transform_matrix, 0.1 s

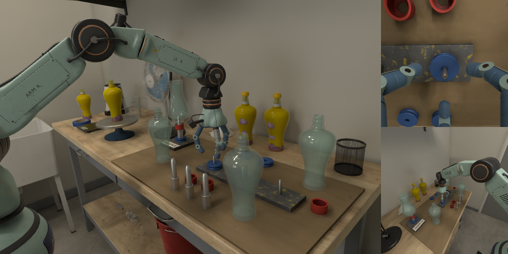R 599 -97 87, -1 0 -100, 38 92 0, 68, tips 0 -42 146, 37 21 146, -37 21 147. Base. Camera 123 -752 419, 49 82 -29, 84 -53 -7
matrix: -0.924 0.382 -0.007 0.599 0.382 0.924 0.001 -0.097 0.007 -0.002 -1.000 0.087; gripper: 0.068; thumb: 0.000 -0.042 0.146; index: 0.037 0.021 0.146; middle: -0.037 0.021 0.147
base: 0.000 0.000 0.000

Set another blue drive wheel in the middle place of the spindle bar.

matrix: -0.924 0.382 -0.007 0.599 0.382 0.924 0.001 -0.098 0.007 -0.002 -1.000 0.087; gripper: 0.069
base: 0.013 -0.009 0.016
